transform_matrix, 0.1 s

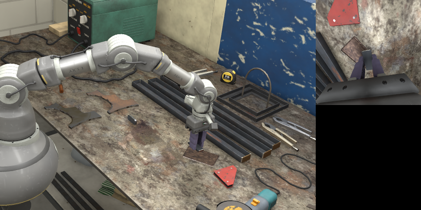R 599 -305 72, -1 1 -100, -100 8 1, 24. Camera -539 -1339 1109, 58 64 -50, 77 -63 8
matrix: -0.078 -0.997 -0.011 0.599 -0.997 0.078 0.005 -0.305 -0.004 0.011 -1.000 0.072; gripper: 0.024

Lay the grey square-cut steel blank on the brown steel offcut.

matrix: -0.052 -0.999 0.001 0.634 -0.999 0.052 0.004 -0.302 -0.004 -0.001 -1.000 0.060; gripper: 0.000
